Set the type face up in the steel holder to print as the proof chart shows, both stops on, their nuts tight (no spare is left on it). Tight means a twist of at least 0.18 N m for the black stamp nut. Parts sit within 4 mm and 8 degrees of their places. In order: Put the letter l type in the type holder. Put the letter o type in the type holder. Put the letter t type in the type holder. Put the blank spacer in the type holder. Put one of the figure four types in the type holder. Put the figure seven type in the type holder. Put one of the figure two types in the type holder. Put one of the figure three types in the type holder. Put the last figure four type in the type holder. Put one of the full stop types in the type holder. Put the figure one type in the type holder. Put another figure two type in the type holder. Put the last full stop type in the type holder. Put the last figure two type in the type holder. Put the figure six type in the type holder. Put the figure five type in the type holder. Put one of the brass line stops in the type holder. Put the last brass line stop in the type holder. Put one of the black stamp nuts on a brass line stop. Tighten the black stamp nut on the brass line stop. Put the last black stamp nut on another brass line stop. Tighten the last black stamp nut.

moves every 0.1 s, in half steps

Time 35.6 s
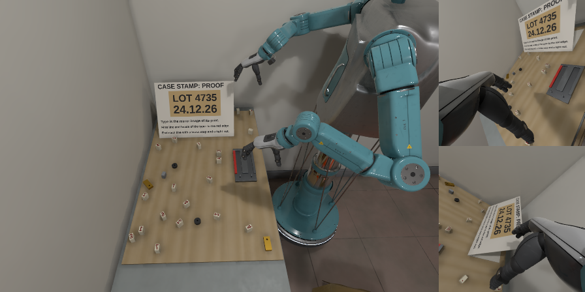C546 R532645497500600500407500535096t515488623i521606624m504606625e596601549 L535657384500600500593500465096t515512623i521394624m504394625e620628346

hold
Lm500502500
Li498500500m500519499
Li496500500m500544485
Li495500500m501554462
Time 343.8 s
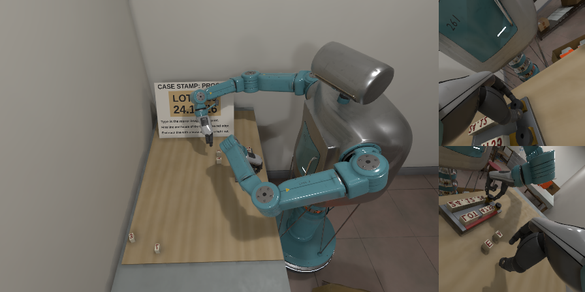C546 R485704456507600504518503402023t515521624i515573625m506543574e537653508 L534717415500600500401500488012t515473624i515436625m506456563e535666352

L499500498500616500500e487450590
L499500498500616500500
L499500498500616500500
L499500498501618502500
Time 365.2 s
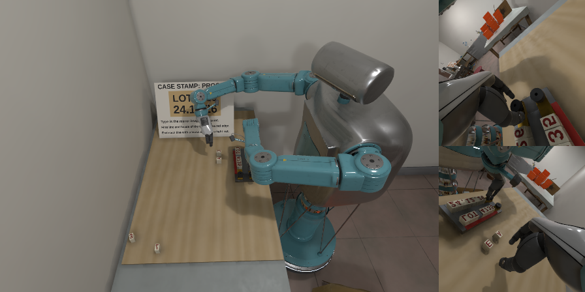C546 R485704456507600504518503402023t515521624i515573625m506543574e537653508 L534717415499600500475500597023t516479624i515427626m506456574e534654373

L500500500500452500500
L498500501500430500500
L500500500500418500500
L500500500500422500500e498514469
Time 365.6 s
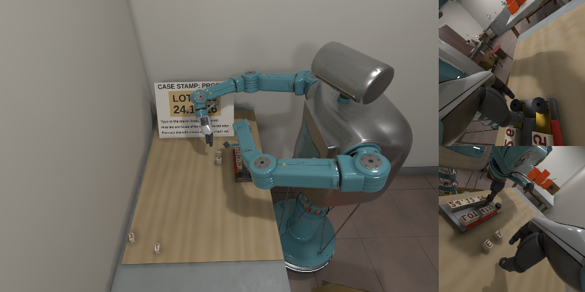C546 R485704456507600504518503402023t515521624i515573625m506543574e537653508 L534717415499600500435500576023t516479624i515427626m506456574e535658370

L500500500502436499500
L500500500502462499500
L500500500500486500500
hold
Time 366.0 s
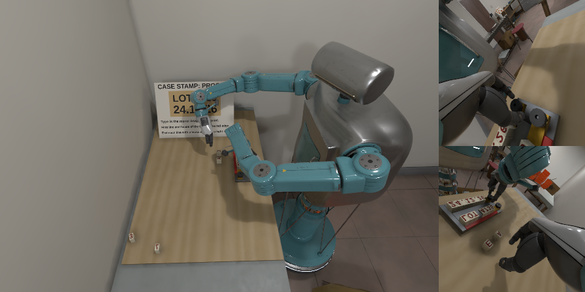C546 R485704456507600504518503402023t515521624i515573625m506543574e537653508 L534717415500600500415500552023t516479624i515427626m506456574e534660366

hold
hold
L500502500
L503502501
hold
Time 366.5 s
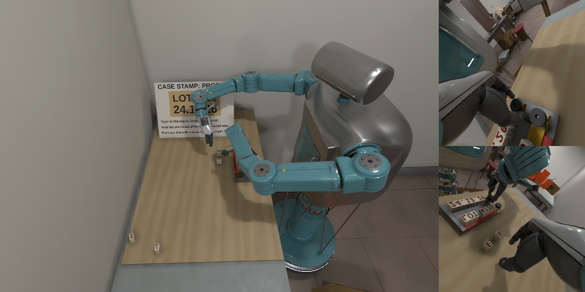C546 R485704456507600504518503402023t515521624i515573625m506543574e537653508 L534717415500600500415500552023t516479624i515427626m506456574e534660366

Lt499498500i500504500
Lt499496500i500506500
Lt500496500i500506500
Lt500496500i500506499
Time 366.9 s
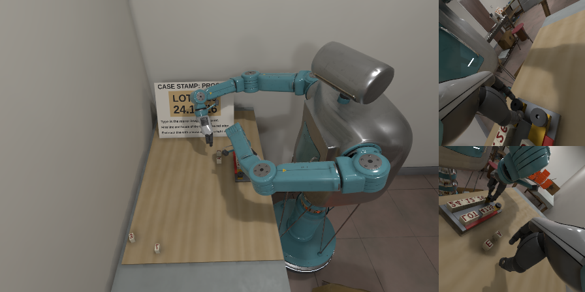C546 R485704456507600504518503402023t515521624i515573625m506543574e537653508 L534717415500600500415500552017t515476624i515432626m506456574e534660366

Lt500496500i500506500
Li500501500
Lt500496500
Lt500497499i501506498
Lt501490497i502514496m500500497
Lt502484496i503520494
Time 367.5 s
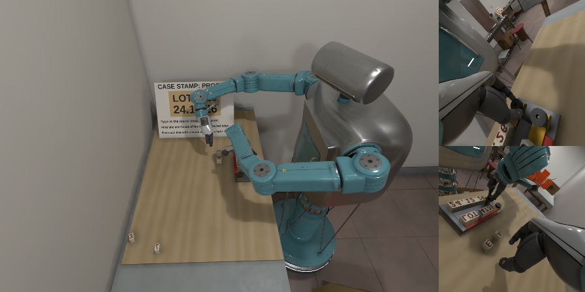C546 R485704456507600504518503402023t515521624i515573625m506543574e537653508 L534717415500600500415500552012t515472624i515435625m506456574e534660366

L498500501500504500500t502483496i503520494m500500497
L498500501500524500500t501484495m500500497
L498500501500546500500m500500497
L498500501500568500500m500500497
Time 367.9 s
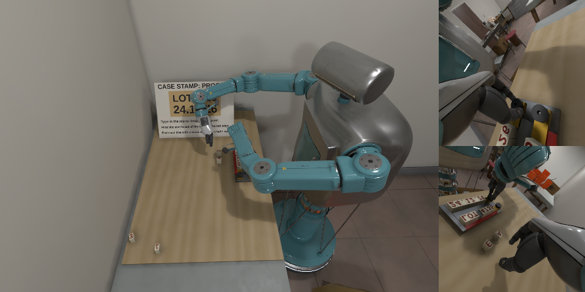C546 R485704456507600504518503402023t515521624i515573625m506543574e537653508 L534717416500600500425500566011t518471624i515435626m506456570e535659369

L499500498500582500500m500500497e500478527
L500500500500584500500
L501500502500578500500t495485495m500500497
L500500500500550500500
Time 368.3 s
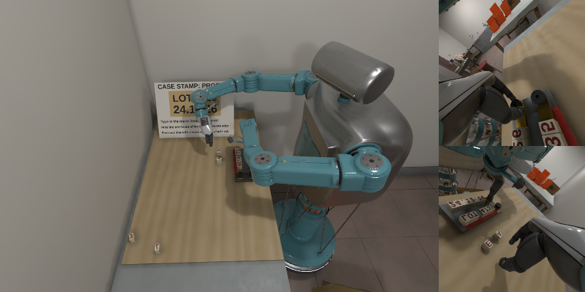C546 R485704456507600504518503402023t515521624i515573625m506543574e537653508 L534717415500600500472500596010t521471624i516436626m506456566e535655373

Lt495489497i502514495
L505500503t498497499i500504499m500500501
Lt500501500i499498500
Lt500502500i500498500
